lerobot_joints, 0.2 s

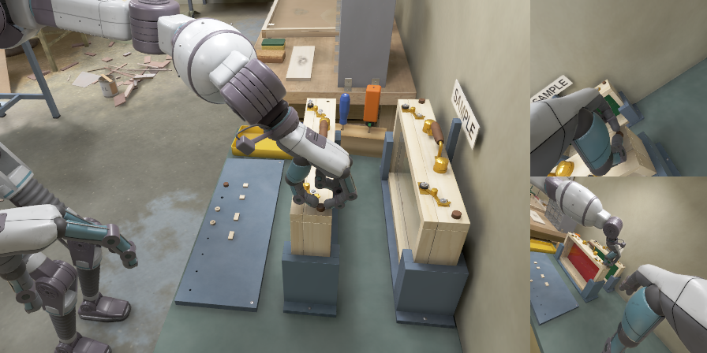R joints 73 99 -54 111 118 -34 -29, 620 -516 347, 25 15 -96, 84 46 29, 119, tips 21 -14 152, 30 130 154, 6 130 155. L joints 107 -8 -84 45 50 -70 59, 937 -244 253, 0 0 -100, -100 0 0, 0, tips 24 -43 133, 27 -72 136, 9 -56 78. Torso joints 474. Base. Camera 954 -828 783, -16 77 -62, 99 15 -6
{"right_j1.pos": 73.5, "right_j2.pos": 98.7, "right_j3.pos": -54.3, "right_j4.pos": 110.6, "right_j5.pos": 117.7, "right_j6.pos": -33.5, "right_j7.pos": -29.2, "right_grip.pos": 100, "right_thumb_x.pos": 21.3, "right_thumb_y.pos": -13.6, "right_thumb_z.pos": 151.9, "right_index_x.pos": 29.9, "right_index_y.pos": 129.6, "right_index_z.pos": 153.6, "right_middle_x.pos": 5.7, "right_middle_y.pos": 130.3, "right_middle_z.pos": 154.5, "left_j1.pos": 107.5, "left_j2.pos": -8.2, "left_j3.pos": -84.0, "left_j4.pos": 45.3, "left_j5.pos": 49.8, "left_j6.pos": -69.6, "left_j7.pos": 59.0, "left_grip.pos": 0, "left_thumb_x.pos": 24.0, "left_thumb_y.pos": -43.0, "left_thumb_z.pos": 133.3, "left_index_x.pos": 26.9, "left_index_y.pos": -71.8, "left_index_z.pos": 135.6, "left_middle_x.pos": 8.8, "left_middle_y.pos": -55.6, "left_middle_z.pos": 78.1, "t1.pos": 474.1, "forward.pos": 0.0, "left.pos": 0.0, "turn_left.pos": 0.0}

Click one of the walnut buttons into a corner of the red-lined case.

{"right_j1.pos": 73.5, "right_j2.pos": 98.7, "right_j3.pos": -54.3, "right_j4.pos": 110.6, "right_j5.pos": 117.7, "right_j6.pos": -33.5, "right_j7.pos": -29.2, "right_grip.pos": 100, "right_thumb_x.pos": 21.2, "right_thumb_y.pos": -13.5, "right_thumb_z.pos": 151.9, "right_index_x.pos": 30.0, "right_index_y.pos": 129.5, "right_index_z.pos": 153.6, "right_middle_x.pos": 5.7, "right_middle_y.pos": 130.2, "right_middle_z.pos": 154.5, "left_j1.pos": 107.5, "left_j2.pos": -8.2, "left_j3.pos": -84.0, "left_j4.pos": 45.3, "left_j5.pos": 49.8, "left_j6.pos": -69.6, "left_j7.pos": 59.0, "left_grip.pos": 0, "left_thumb_x.pos": 24.7, "left_thumb_y.pos": -51.5, "left_thumb_z.pos": 129.4, "left_index_x.pos": 28.4, "left_index_y.pos": -63.3, "left_index_z.pos": 131.6, "left_middle_x.pos": 8.8, "left_middle_y.pos": -55.6, "left_middle_z.pos": 79.1, "t1.pos": 474.2, "forward.pos": 0.0, "left.pos": 0.0, "turn_left.pos": 0.0}
